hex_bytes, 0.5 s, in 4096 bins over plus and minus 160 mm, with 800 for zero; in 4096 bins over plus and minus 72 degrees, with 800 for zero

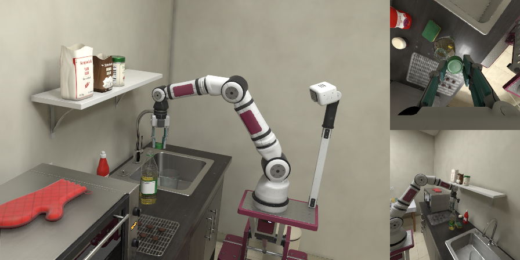R -121 639 1691, 1 100 0, 98 -1 21, 35. Camera 953, 3 31 95, 100 -8 0

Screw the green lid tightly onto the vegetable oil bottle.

8066468398027FF7DCFF7
